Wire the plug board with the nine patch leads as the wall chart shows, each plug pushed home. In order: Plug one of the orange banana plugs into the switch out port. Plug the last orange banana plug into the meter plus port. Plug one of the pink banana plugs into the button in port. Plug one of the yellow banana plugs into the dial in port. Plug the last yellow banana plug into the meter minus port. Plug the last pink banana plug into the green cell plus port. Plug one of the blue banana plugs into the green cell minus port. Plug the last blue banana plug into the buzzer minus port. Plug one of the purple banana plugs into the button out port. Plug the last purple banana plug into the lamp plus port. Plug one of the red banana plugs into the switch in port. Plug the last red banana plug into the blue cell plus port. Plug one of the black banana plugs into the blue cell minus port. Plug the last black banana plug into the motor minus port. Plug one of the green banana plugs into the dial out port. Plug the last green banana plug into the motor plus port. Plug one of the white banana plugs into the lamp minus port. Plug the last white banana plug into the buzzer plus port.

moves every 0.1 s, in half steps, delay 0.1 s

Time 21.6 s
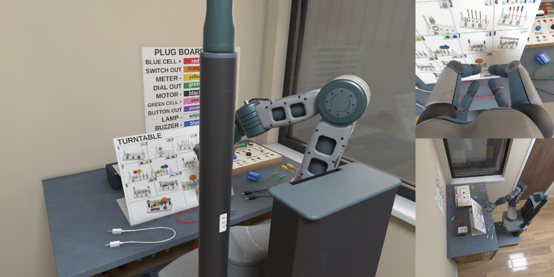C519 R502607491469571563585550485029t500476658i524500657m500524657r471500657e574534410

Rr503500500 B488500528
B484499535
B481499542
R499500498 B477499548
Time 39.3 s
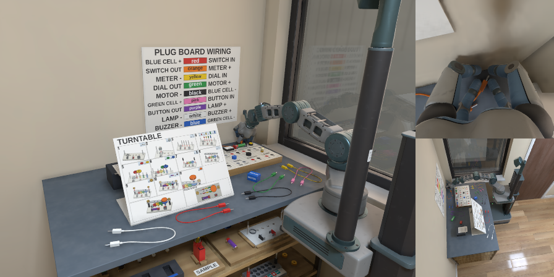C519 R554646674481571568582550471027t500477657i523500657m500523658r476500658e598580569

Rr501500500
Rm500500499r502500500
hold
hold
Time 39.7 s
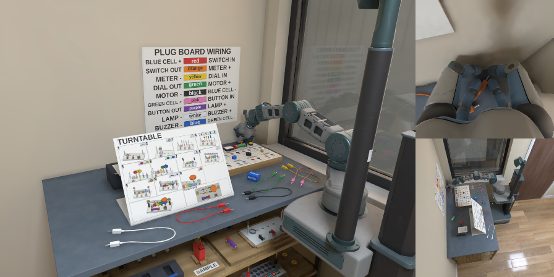C519 R554646674481571568582550471027t500477657i523500657m500523658r477500658e599580569

hold
Rm500499500
hold
R500500500502504499500t500497500i503500500m500502500r498500499
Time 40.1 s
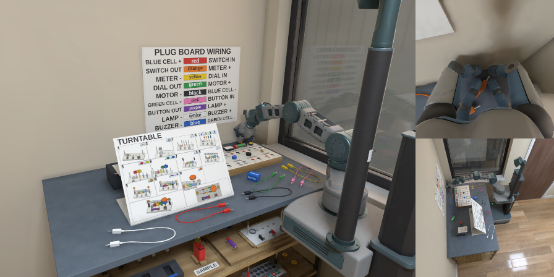C519 R554646674481571568582550471027t500477657i523500657m500523657r478500658e599580569

R497498499504518501500r497500499
R494498496509534501500t500498500m500502500
R493500492511544500500r498500500
R495502491513550500500
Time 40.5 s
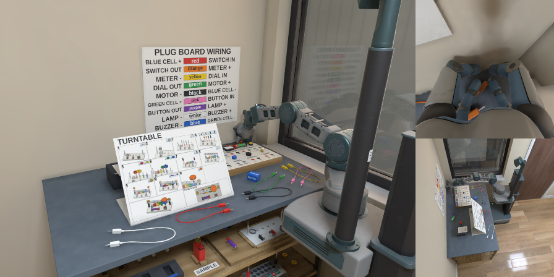C519 R553646674492568573576552460032t500475657i525500657m500525657r475500657e594580568

R496504489512552498500
R495504485512550498500
R494504483511546496500
R497504486509538497500
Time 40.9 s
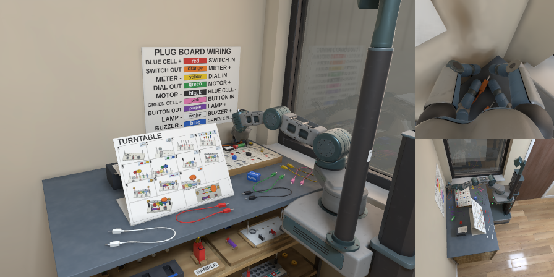C519 R553647672518562576558556441032t500475657i526500657m500525657r475500657e577586566

R496504489506524498500
R500502494
R503500497501504497500
R503500501
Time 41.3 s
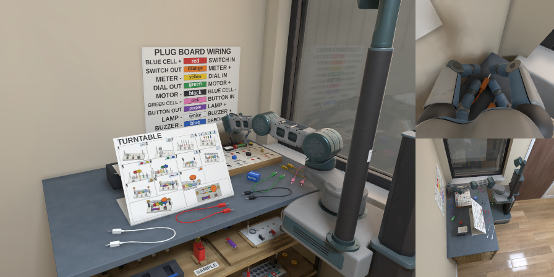C519 R553647670530559575550557435032t500475657i526500657m500525657r475500657e566592565

R498500501
R499500498
hold
hold
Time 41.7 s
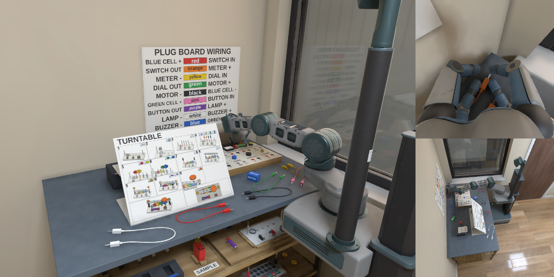C519 R553647670530559575550557435032t500475657i526500657m500525657r475500657e565593565

hold
R500498500500502500500t500497500i503500500m500503500r497500500
R500496500502504499500
R495496498502504499500t500497500m500503500
R491500493502504499500
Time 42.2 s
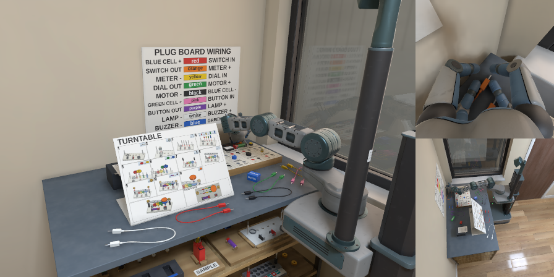C519 R553647670532558575549557434036t500472657i528500657m500528657r472500657e564594565

R494502494
R497504497
hold
hold
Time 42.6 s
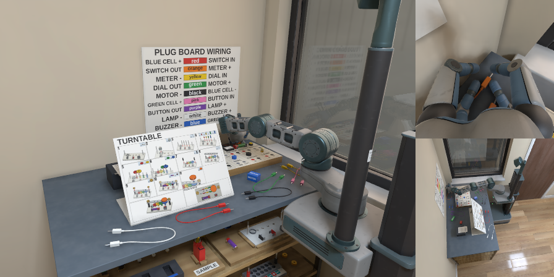C519 R552647669533558575548558434038t500471658i528500657m500528657r472500657e561595564

hold
R500502500t500503499i496500499m500496499r504500499
R500504500t500513495i480500492m500481492r519500492
R500504500t500524488i465500480m500466480r534500480
R500502500t500529483i459500471m500459471r541500471
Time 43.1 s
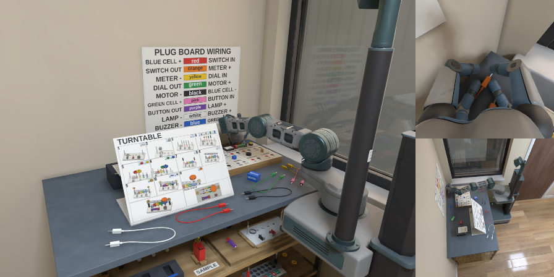C519 R552647669533558575548558434029t500475656i524500656m500523656r477500656e561595564

Rt500516490i477500483m500469479r530500479
Rt500506497i492500495m500476486r524500486
Rt500502499i498500499m500482490r518500490
Rt500498502i504500503m500489494r511500495
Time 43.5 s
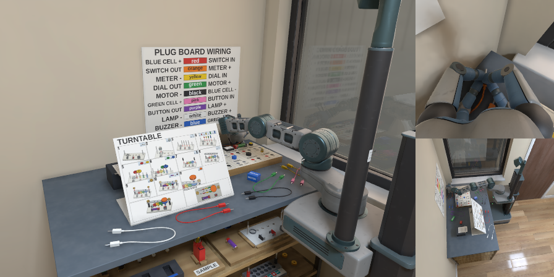C519 R552648669533558575548558434010t500488650i504500646m500517653r483500653e561595564

R500500500t500494507i501500504m500492500r508500500
Ri507500506m500486495r513500495
Ri507500505
Ri509500506
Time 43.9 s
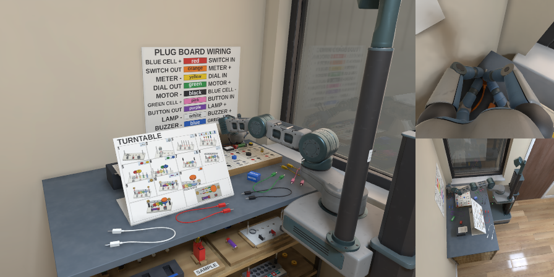C519 R552648669533558575548558434017t500482656i508500651m500518656r482500656e561595564

Ri507500505m500486493r513500494
Rm500486494r513500495
hold
hold
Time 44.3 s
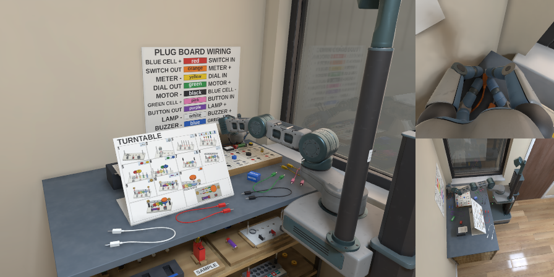C519 R552648669533558575548558434017t500482657i517500657m500518656r482500656e561595564

hold
hold
R512472498
R525442498
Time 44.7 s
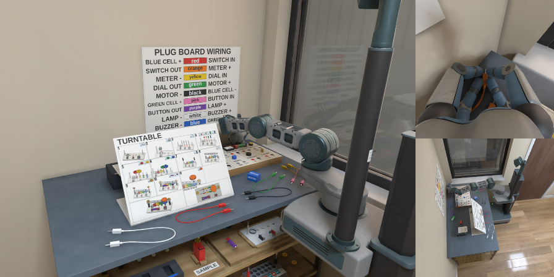C519 R552647669533558575548558434017t500482657i517500657m500518657r482500657e561595564

R538410493500498500500
R536394487495494498500e553424487
R518378479490484495500
R494374470487474492500
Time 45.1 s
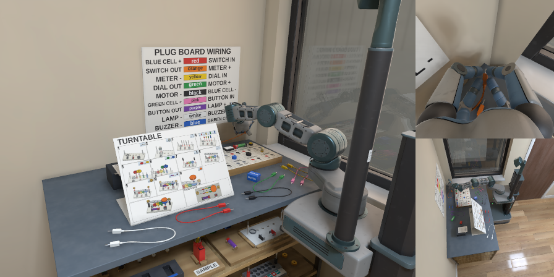C519 R559628667531559575551556435017t500482657i517500657m500518657r482500657e570582563

R472372463487468492500
R465374462488464491500
R469374462492462490500
R476372464496460489500
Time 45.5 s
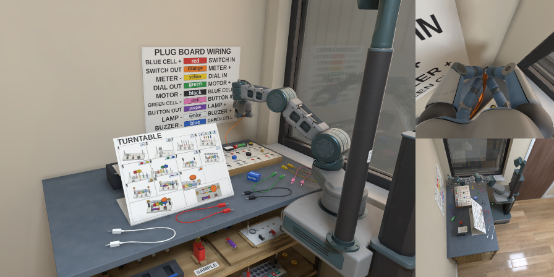C519 R553601659517563576569547445017t500482657i517500657m500518657r482500657e577564556

R481370464500458489500
R486370467504458488500
R492370465507456485500
R488374462510454481500
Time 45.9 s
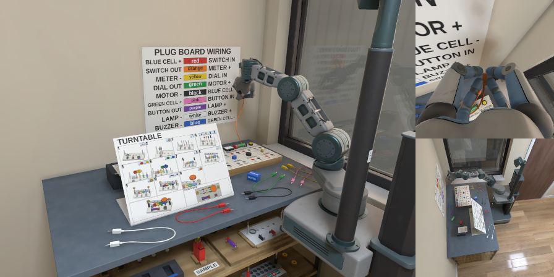C519 R549574652499562579587540470017t500482657i517500657m500518657r482500657e586551548

R478382451512452479500
R461396440511450477500
R441424425512446474500
R425450414513444472500
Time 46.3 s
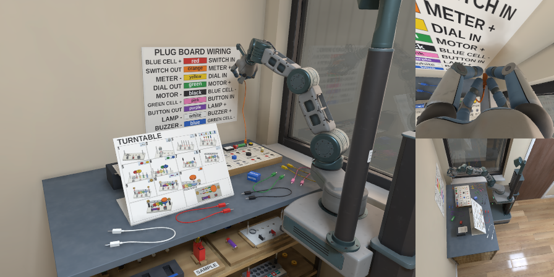C519 R542550640480557580596526506017t500482657i517500657m500518657r482500657e592542540

R416474407512444468500
R409488405511442466500
R407498406516442467500
R409498405518440468500
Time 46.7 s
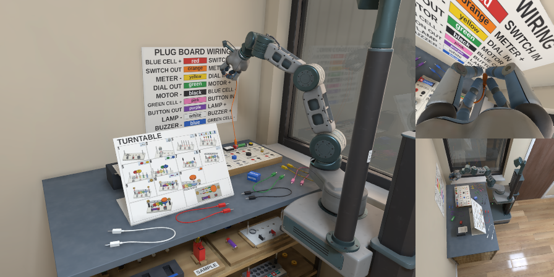C519 R523545621461557572588501547017t500482657i517500657m500518657r482500657e595538531

R408496404520440467500
R408498404521438469500e488500490
R408498404524440472500
R413498406528440473500
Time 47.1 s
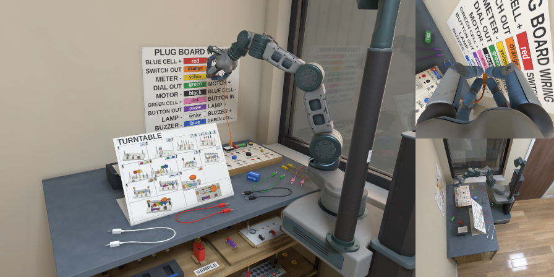C519 R506545602446557562562476575017t500482657i517500657m500518657r482500657e594537527

R409498401532440476500
R409500401532440478500
R414498401536442481500
R412498402537442485500
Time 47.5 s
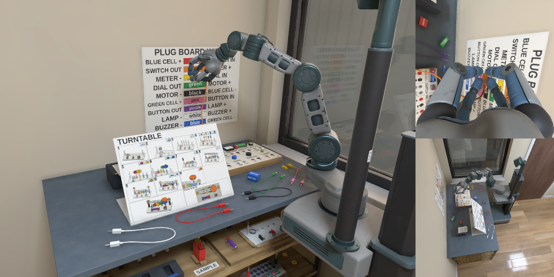C519 R484544579431556546514447584017t500482657i517500657m500518657r482500657e590537524

R411500400538442488500
R415500401539444490500
R417498398540446492500
R414500397540446494500
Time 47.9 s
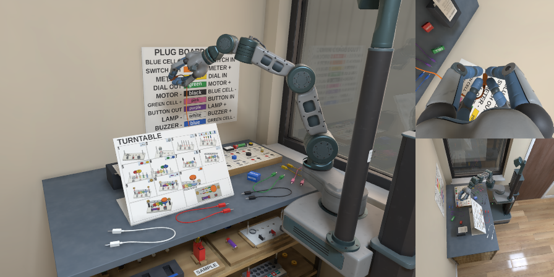C519 R466544557420551531477426563017t500482657i517500657m500518657r482500657e583538521

R415510401540448494500e448520491
R422524407540450492500
R441556424538454486500
R463590450537458480500
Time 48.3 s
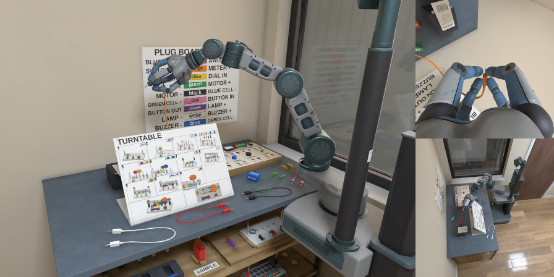C519 R450546538415549516457415530017t500482657i517500657m500518657r482500657e572541518

R493612488534462477500
R521616518531464474500
R550602546528468473500
R575582567528470471500
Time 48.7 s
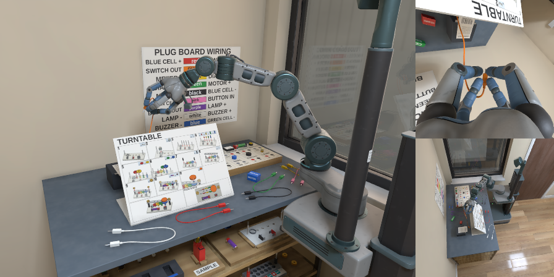C519 R448571534422562506438422490017t500482657i517500657m500518657r482500657e569544520

R590556578527474473500
R596538584523476477500
R599530586522476477500e550500537
R600528587522476479500
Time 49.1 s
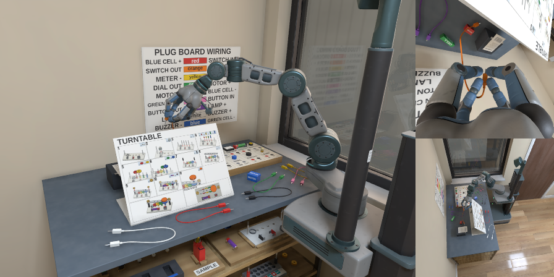C519 R467583550433574505430439463017t500482657i517500657m500518657r482500657e579542527

R598528588521476482500
R598528588520478484500
R600528587518478485500
R600528587516478486500
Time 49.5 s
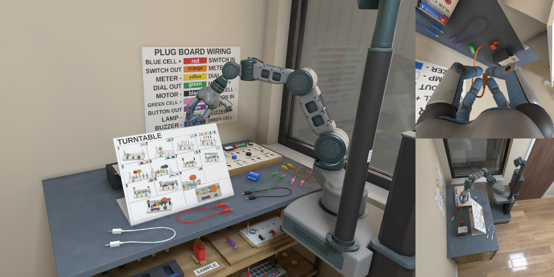C519 R488589569442581507431455443017t500482657i517500657m500518657r482500657e590542534

R599532586513478489500
R596542584511478490500
R590558578509478490500
R582574568505478492500e533526544
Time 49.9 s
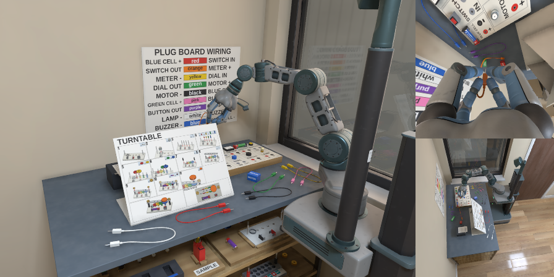C519 R509597587447585506439467428017t500482657i517500657m500518657r482500657e599543541

R572592559502476495500
R567604550499476496500
R555608542497478499500
R546604532497478499500
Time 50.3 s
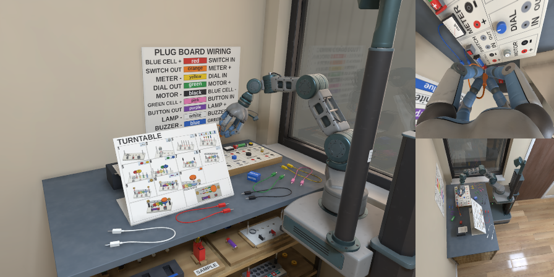C519 R524617599450587497451469418017t500482657i517500657m500518657r482500657e605549551

R531584521500484500500
R517562511
R505532502500498500500
hold
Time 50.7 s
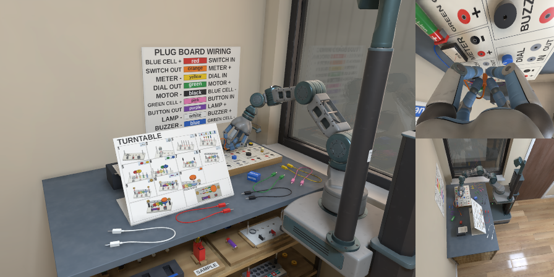C519 R530632602450586492459469414017t500482657i517500657m500518657r482500657e607556558

R500500500
hold
R500500500
R500504500503502501500
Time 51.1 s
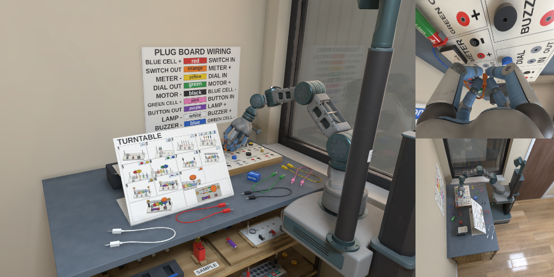C519 R530634602450586492459469414017t500482657i517500657m500518657r482500657e606557559

R501510497505502502500
R501510496
R499508498
R498508501
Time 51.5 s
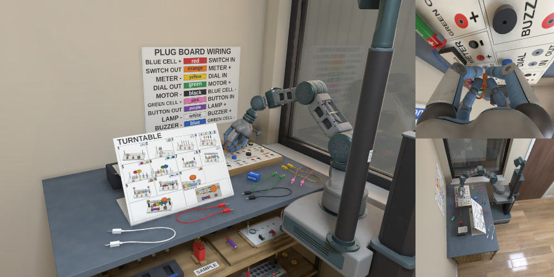C519 R530636602449586494459470414017t500482657i517500657m500518657r482500657e607557558

R501506502
R503506501
R500506500
R500504500
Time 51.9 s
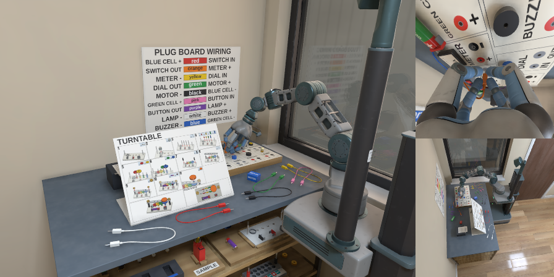C519 R530637602449586494459470414017t500482657i517500657m500518657r482500657e607557558

hold
hold
hold
R500506500
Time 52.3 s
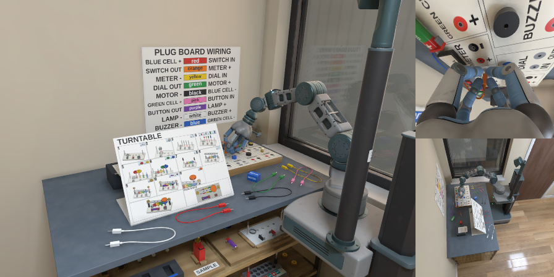C519 R530637602449586494459470414017t500482657i517500657m500518657r482500657e607557558

R500510500
R500512500
R499510498
hold
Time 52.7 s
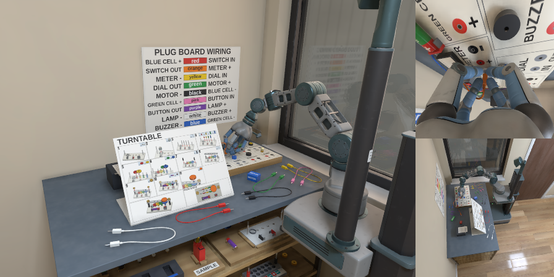C519 R530639602449586494459470414017t500482657i517500657m500518657r482500657e607558558

hold
hold
Rm500493497r507500497
Rm500500501r499500500
R497504499501498497500t500498500i502500500m500502500r498500500
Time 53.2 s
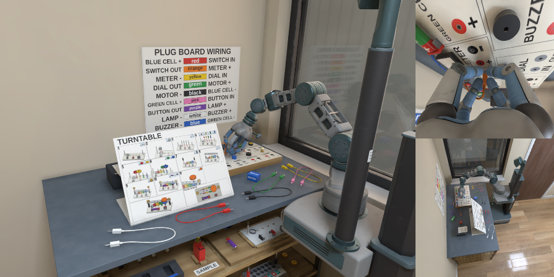C519 R530639602449586495459470414017t500482657i517500657m500518657r481500657e607558558

R497502499502496493500t500495500i505500500m500504500r496500500
R493498498507488485500t500494500i506500500m500504499r496500500
R489492500513480478500t500496500i504500500
R484488497514472469500i503500500r499500500
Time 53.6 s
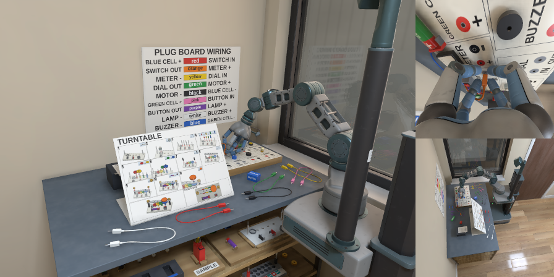C519 R530639602456590495462476410027t500477657i522500657m500522657r477500657e605558558

R483488495516466462500
R482494496517462458500
R482496496514462457500e420530491
R484498497510466462500
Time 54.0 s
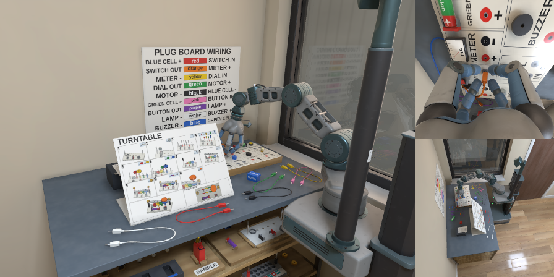C519 R527637602482598498482495402028t500476657i524500657m500523657r476500657e593559556

R485500495506474470500
R492498495502484482500m500501500
R494500496502494493500r499500500
Rr498500501
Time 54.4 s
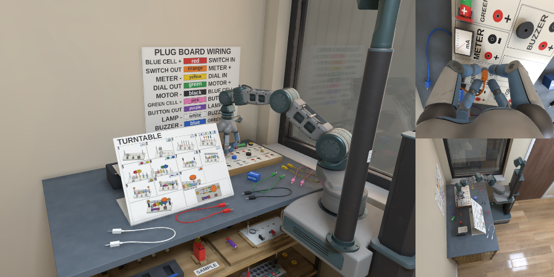C519 R526637601500600499498499400029t500476657i524500657m500524657r477500657e580564555

Ri501500500m500501501
Rt500505500i495500500m500496501r503500501
Rr504500500
Rt500505500m500495500r505500500
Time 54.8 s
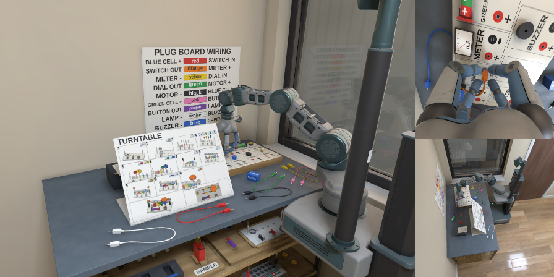C519 R525637601500600500498500400028t500477657i524500657m500524658r476500658e580564554

Rt500505500i495500500m500494500r505500500
Rt500505500i495500500m500494500r505500500
Rt500505500i495500500m500494500r505500500
Rt500505500i495500500m500494500r505500500
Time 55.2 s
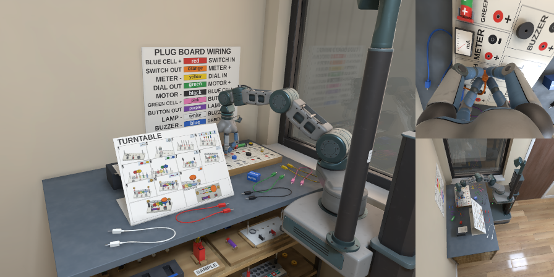C519 R525637601500600500498500400014t500484658i516500657m500517658r483500658e580564554

Rt500503500i495500500m500499499r506500500
Rt500507497i489500495m500488494r511500495
Rt500520488i471500481m500469480r529500481
Rt500530479i458500465m500455465r543500465
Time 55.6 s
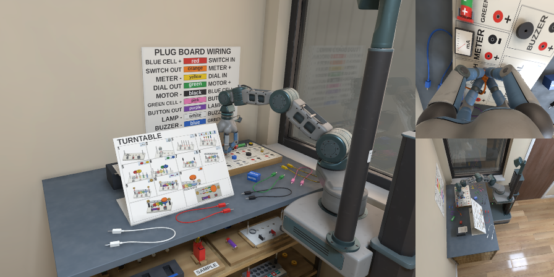C519 R525637601500600500498500400009t500487658i514500658m500515658r486500658e580564554

Rt500531477i456500461m500454460r544500461
hold
Rm500455461
Ri457500462
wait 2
R501500502
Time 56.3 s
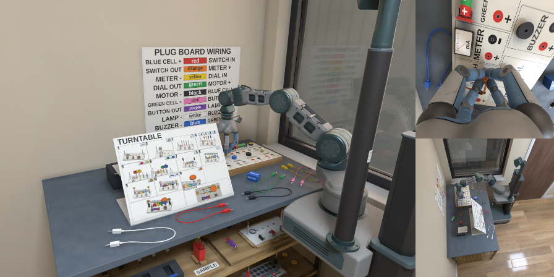C519 R525637601500600500498500400005t500489656i512500657m500513657r488500657e580564554

hold
hold
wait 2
R500504500
R500508500
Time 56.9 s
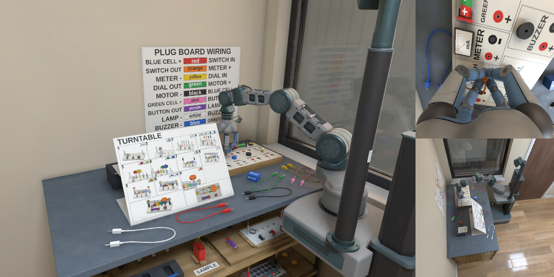C519 R525637601500600500498500400005t500489656i512500657m500513657r488500657e580565554

R500510500
R501514502
R501516502
R501518502
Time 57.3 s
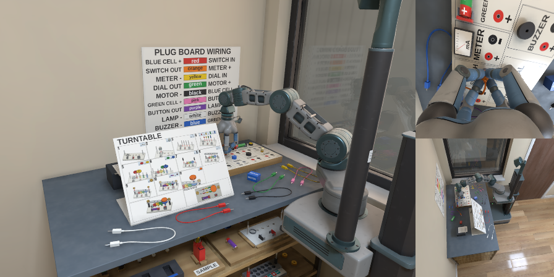C519 R525638601500600500498500400005t500489656i512500657m500513657r488500657e580565554

R500520500
R500518500
hold
hold
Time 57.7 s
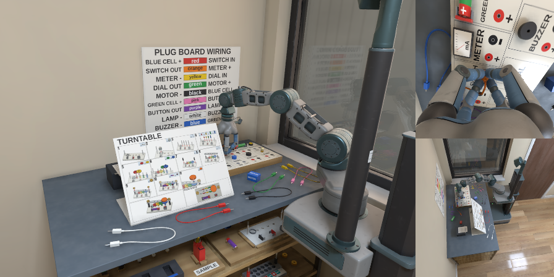C519 R526639601499600500498500400005t500489656i512500657m500513657r488500657e580565555

R500512500t500526481i461500467m500459466r539500467
R500510500t500511491i479500484m500477483r521500484
R500508500t500493499i503500497m500502497r497500497
R500504500t500487502i512500501m500511501r488500501
Rt500486503i514500502m500513502r486500502
R500498500m500512502r486500502
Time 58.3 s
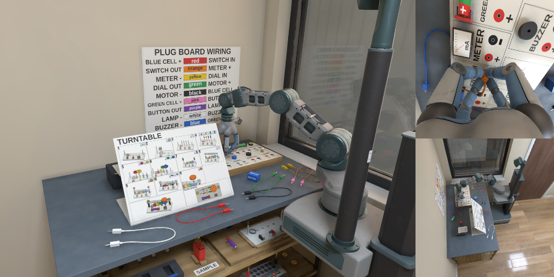C519 R526639601500600500498500400019t500480656i518500656m500518656r482500656e580565554

Rt500497500i505500501m500505500r491500501
R500496500i501500500r495500501
R500496500t500501500i499500500m500499500
R500494500t500501500m500499500r499500501
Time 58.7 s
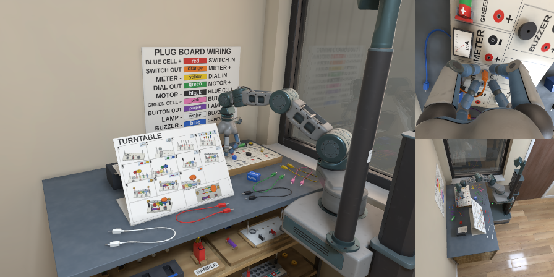C519 R526639601500600500498500400032t500475657i526500658m500526657r472500658e580565554

R500488500r501500500
R501480497i499500500
R510468486r502500500
R520458472r503500500
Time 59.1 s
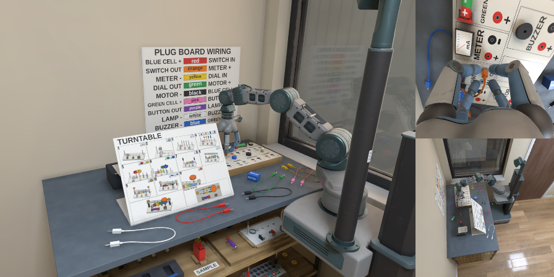C519 R526636601500600500498500400031t500475657i525500658m500525657r472500658e580564554

R530446459r503500500
R532440454r503500499
R532440454r503500499
R529442456r505500498
